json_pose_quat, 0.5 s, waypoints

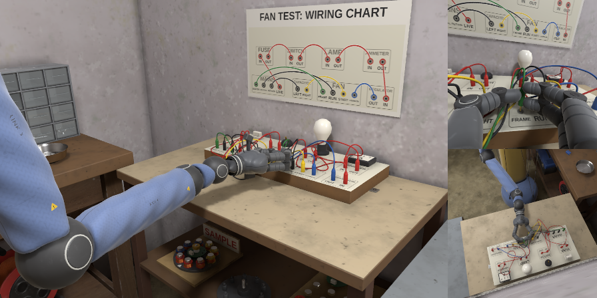R 932 -343 79, 96 -28 -7, -28 -96 3, 2, tips 0 -14 159, 15 10 160, -15 12 160. Base. Camera -93 -909 496, 75 58 -32, 60 -80 -4
{"arm": {"position": [0.932, -0.343, 0.079], "rotation": [0.107, 0.726, -0.090, 0.674], "gripper": 0.002, "thumb": [0.000, -0.014, 0.159], "index": [0.015, 0.010, 0.160], "middle": [-0.015, 0.012, 0.160]}, "base": [0.000, 0.000, 0.000]}

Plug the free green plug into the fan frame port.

{"arm": {"position": [0.931, -0.343, 0.075], "rotation": [0.107, 0.726, -0.090, 0.673], "gripper": 0.000, "thumb": [0.000, 0.003, 0.147], "index": [0.015, -0.004, 0.152], "middle": [-0.015, -0.003, 0.151]}}
